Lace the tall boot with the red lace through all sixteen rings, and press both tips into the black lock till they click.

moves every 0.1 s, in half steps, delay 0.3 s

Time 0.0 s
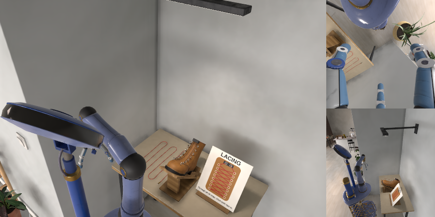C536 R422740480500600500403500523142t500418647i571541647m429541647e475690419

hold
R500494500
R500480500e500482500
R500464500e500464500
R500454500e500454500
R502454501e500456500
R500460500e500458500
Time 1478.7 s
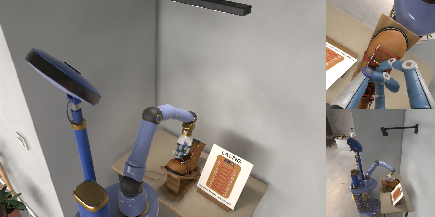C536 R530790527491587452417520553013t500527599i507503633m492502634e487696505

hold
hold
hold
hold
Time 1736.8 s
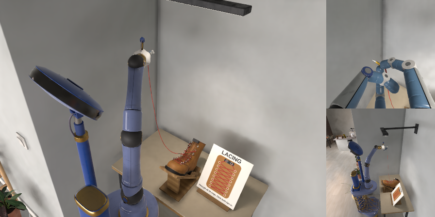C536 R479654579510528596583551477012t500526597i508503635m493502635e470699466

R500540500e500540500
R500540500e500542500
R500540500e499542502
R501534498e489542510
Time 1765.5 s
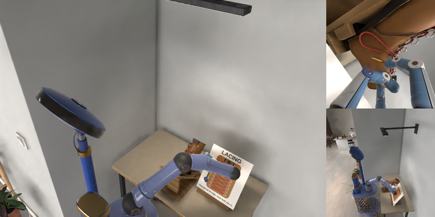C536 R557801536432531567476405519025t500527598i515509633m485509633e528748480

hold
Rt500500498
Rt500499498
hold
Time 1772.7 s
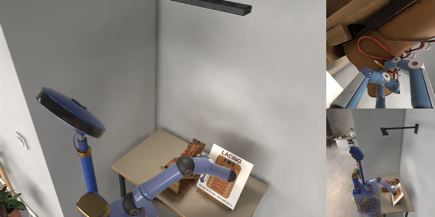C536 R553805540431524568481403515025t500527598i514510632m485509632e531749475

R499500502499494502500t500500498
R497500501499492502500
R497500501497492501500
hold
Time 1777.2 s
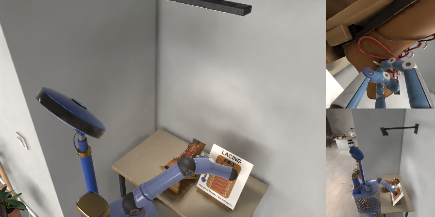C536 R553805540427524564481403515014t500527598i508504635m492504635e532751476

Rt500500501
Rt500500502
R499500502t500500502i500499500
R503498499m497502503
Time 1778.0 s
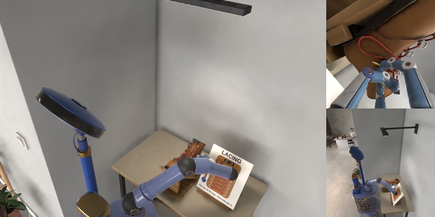C536 R554805539426524563481403515015t500527600i508503635m490505637e533751476

hold
Rt500501500
Rt500500501
Rt500500502
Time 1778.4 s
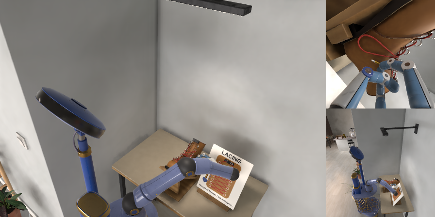C536 R555803538427524563481403515012t500527597i506502634m492504635e533751475

R500498500t500500502
hold
Rt500500498
R500500500t500499499
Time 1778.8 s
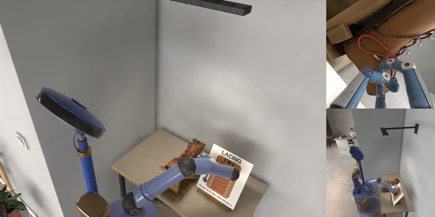C536 R555803538427524563481403515012t500527599i506503634m492504635e533752475

Rt500499499
Rt500500499
hold
Rt500480526i501501499m502499497
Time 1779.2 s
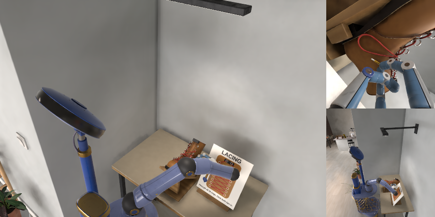C536 R555803538427524563481403515012t500527598i506503634m492504635e533752475

Rt500464534i506504499m497502497
R503500499t500461530i510506499m493505498
R503504497
R503508497t500484508
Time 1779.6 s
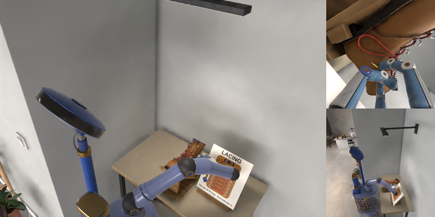C536 R555803538427524563481403515003t500512619i507503633m492504634e533752475

R501508498t500493502
R501504498
hold
R500500500
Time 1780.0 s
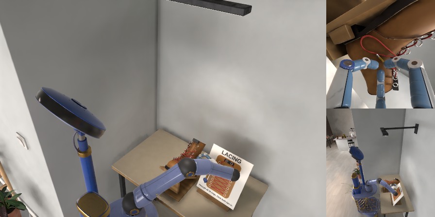C536 R556804538427524563481403515018t500484633i515508633m485509633e534752475

hold
hold
Rt500501502
Rt500504504
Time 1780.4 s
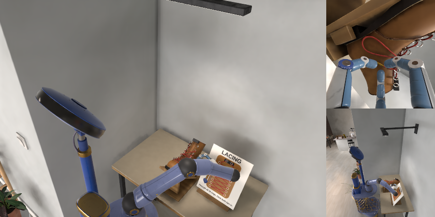C536 R556805538427524563481403515019t500483633i516508633m485509633e534753475

Rt500506501
Rt500510495m500500499
Rt500510495
Rt500510495
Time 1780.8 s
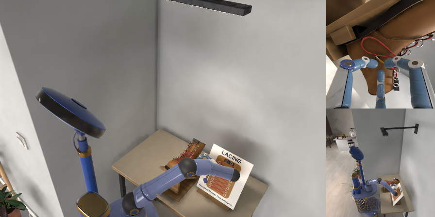C536 R556805538427524563481403515017t500486636i516508633m485509633e534753475

Rt500510494
Rt500509494
Rt500509494
Rt500509493
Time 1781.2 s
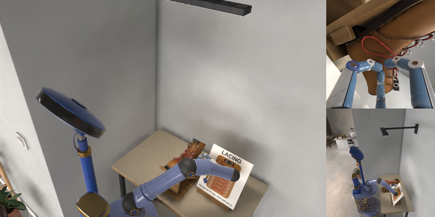C536 R556805538427524563481403515007t500500628i516508633m485509632e534753475

Rt500508493
Rt500508493
Rt500508492
Rt500507492
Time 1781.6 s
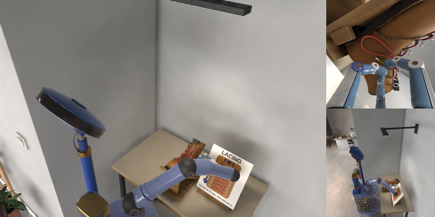C536 R556805538427524563481403515014t500511620i516508633m485509632e534753475

Rt500507492
Rt500507491
Rt500506491
Rt500506491
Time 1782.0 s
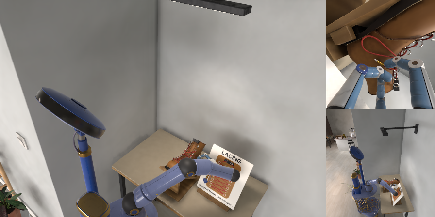C536 R556805538427524563481403515020t500518611i516508633m485509632e534753475

Rt500505493
hold
hold
Rt500501500
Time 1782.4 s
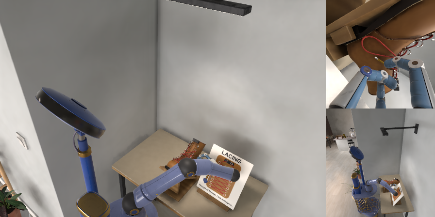C536 R556805538427524563481403515025t500526601i516508633m485509632e534753475

R495502502t500500501
R491504505
R489504506t500499499
R490504507t500499499
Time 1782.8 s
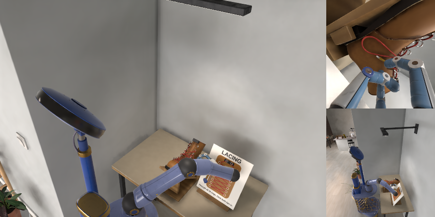C536 R555805538427524563481403515026t500528600i516508633m485509632e533752475

R494504504t500499499
Rt500500499
hold
hold
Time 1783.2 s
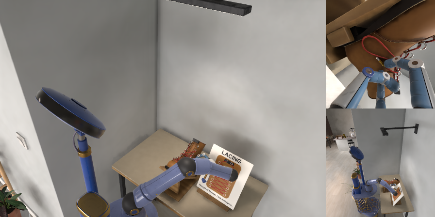C536 R554806539427524563481403515025t500527599i516508633m485509632e533752476

Rt500500501
hold
R497500501t500501502
R497500503
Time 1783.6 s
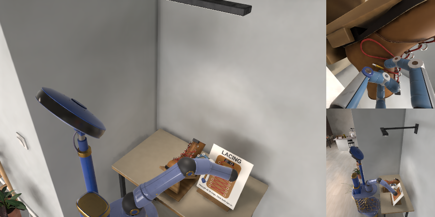C536 R554806539427524563481403515026t500527598i516508633m485509632e533752476

R497500503t500500498
R497500503t500499499
R497500503
R497500503t500499499
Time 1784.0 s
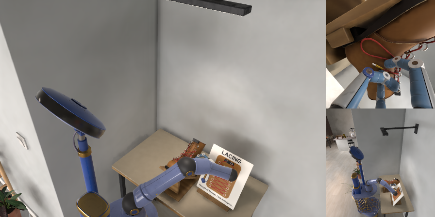C536 R553806539427524563481403515026t500528599i515508632m485509632e533752476

R500500500t500500499
Ri500501501
Rt500500501
hold
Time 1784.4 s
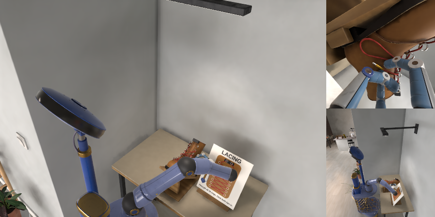C536 R553806539426524563481403515025t500527598i515508632m485509632e533751476

Rt500501502
hold
Rt500500498
R499500502500498500500t500499499
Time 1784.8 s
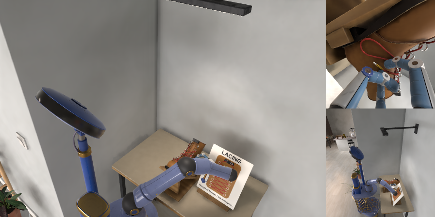C536 R553806539426524563481403515025t500527599i515508632m485509632e533751476

R499500502499494502500t500499499
R499500502499492502500t500499499
R497500503497492501500t500500499
R497500501t500501500
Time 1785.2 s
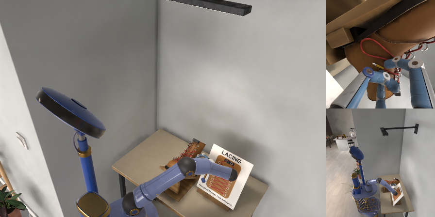C536 R553806539425524562482403515025t500527598i515509632m485509632e533752476

Rt500501501
Rt500501502
Rt500500502
hold
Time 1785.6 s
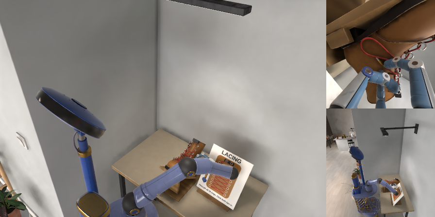C536 R553806539423524559481403515025t500527598i515509632m485509632e534754477

Rt500499499
hold
R497500501501502498500
R497500501503506499500t500500499
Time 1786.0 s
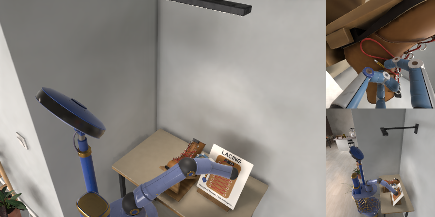C536 R553806539423524559482403515025t500527599i515509632m485509632e534754477

R497500503503508499500
R497500503501508498500
Rt500500501
hold
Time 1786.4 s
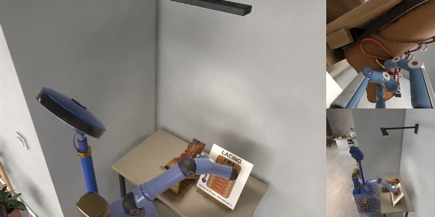C536 R553806539425524562482403515025t500527598i514509632m485509632e533752476

Rt500501502
hold
Rt500500498
R500500500t500499499
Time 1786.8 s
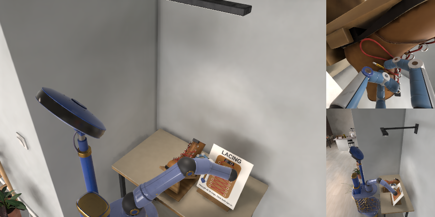C536 R553806539426524563481403515025t500527599i514509631m485509632e533751476

hold
Rt500499500
hold
hold
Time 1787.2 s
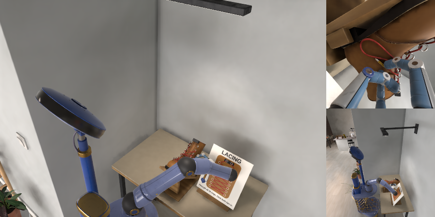C536 R553806539426524563481403515025t500527598i514509632m485509632e533752476

R497500501500496500500t500501501
R497500503499494502500
R498500504497492501500t500501502
R498500504497492501500
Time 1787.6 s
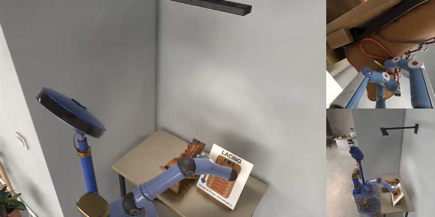C536 R553806539426524562481403515024t500527598i514509632m485509632e533752476

Rt500499499
Rt500499499m499500501
hold
Rt500500498
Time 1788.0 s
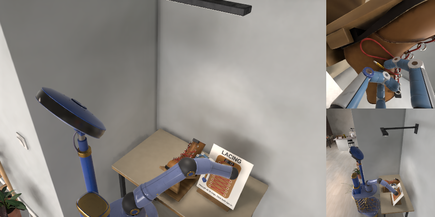C536 R553806539422524558481403516025t500527600i514509632m486509631e534754477

Rt500500499
hold
hold
R497502501
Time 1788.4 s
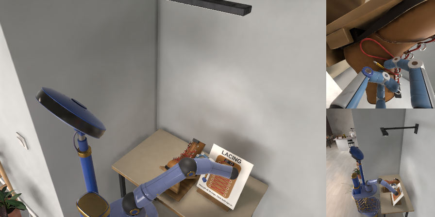C536 R553806539422524558482403515024t500527597i514509632m486509631e534754477

hold
R498502499
hold
R497502501
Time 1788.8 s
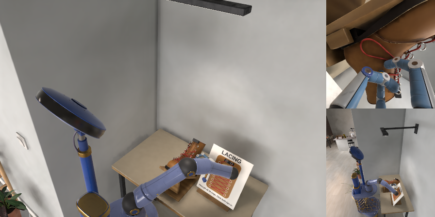C536 R553806539422524558482403515024t500527598i514509632m486509632e534754477

Rt500500499
hold
hold
R496500498t500500501
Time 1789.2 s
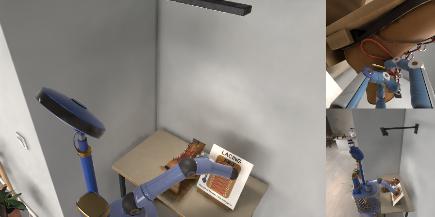C536 R553806539422524558482403515024t500527597i514509632m485509632e534754477

R495500498
Rt500501502
Rt500501502
hold
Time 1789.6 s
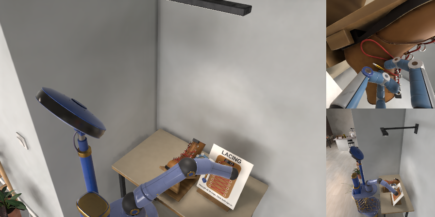C536 R552807539422524558482403515024t500527597i514509632m485508632e534754477

hold
hold
hold
R499500502
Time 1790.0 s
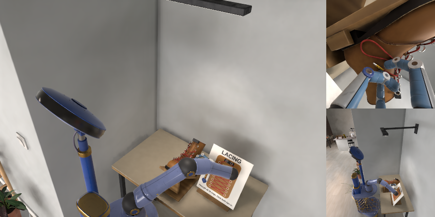C536 R552807539422524558482403515025t500528600i514509632m485508632e534754477

R500500504
Rt500499499
hold
R499500502
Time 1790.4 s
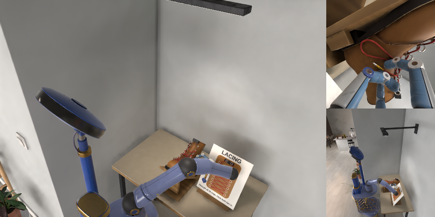C536 R552806539422524558481403515025t500528599i514509632m485508632e534754477

Rt500500501
Rt500501502i497498501m503498501
Rt500501501
Rt500500498
Rt500499499i499499501
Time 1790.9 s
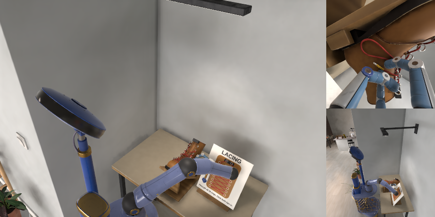C536 R553806539422524558482403515024t500527600i514508633m486508632e534754477

Rt500499499i501500501m499500501
Rt500499499
Rt500500499i502500502m498501502
hold
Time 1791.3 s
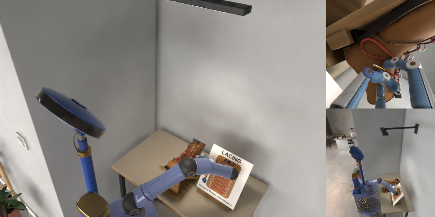C536 R553806539422524558482403515020t500527599i512507633m488507633e534754477

hold
hold
Rt500501503i497498501m504498501
Rt500501502
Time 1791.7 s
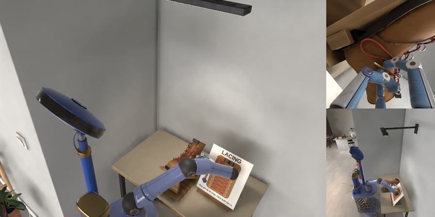C536 R553806539422524558482403515021t500527598i512507633m488507633e534754477

Rt500500499
Rt500499499i499499501m500500501
Ri501500501
Rt500499499i502500502m498501502
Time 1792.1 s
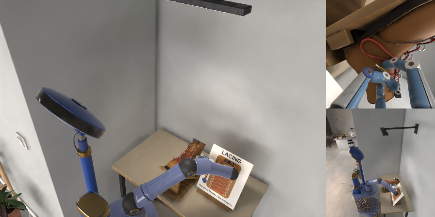C536 R553806539422524558482403515016t500528598i509506633m492505634e534754477

Rt500500499i503500502m498500502
hold
hold
Rt500501502i497498501m504498501
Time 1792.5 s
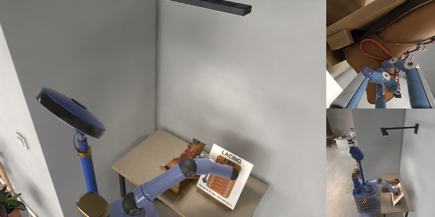C536 R553806539422524558482403515015t500527597i509506634m492505634e534754477

Ri496498499m505497498
Rt500501503i496498499m504498498
Ri499499500m501499499
Rt500499499i498499500m502500499
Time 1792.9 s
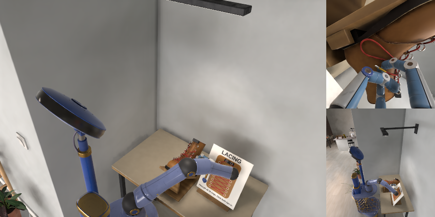C536 R553806539422524558482403515013t500528599i508505634m494503634e534754477

Rt500499499m502500499
hold
Rt500500498
Rt500500499
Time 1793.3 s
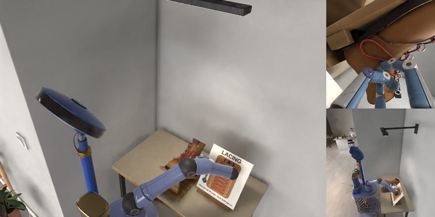C536 R553806539422524558482403515011t500527599i507504633m494502633e534754477

hold
Rt500500501
hold
Rt500501502
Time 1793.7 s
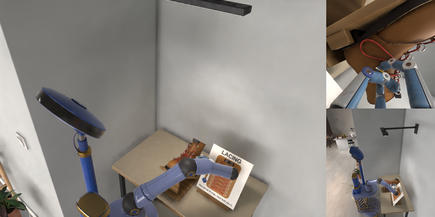C536 R553806539422524558482403515011t500527598i507504633m494502633e534754477

hold
Rt500499498
Rt500499499
hold
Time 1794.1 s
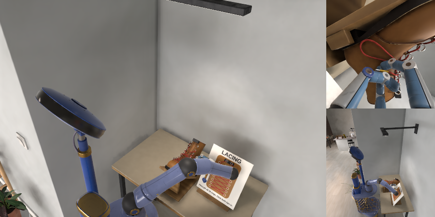C536 R553806539422524558482403515012t500528600i507504633m494502633e534754477

Rt500500499
Rt500500499
hold
Rt500500501
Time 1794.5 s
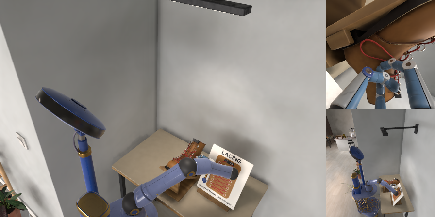C536 R553806539422524558482403515011t500527599i507504633m494502633e534754477

hold
Rt500501502
hold
Rt500500499
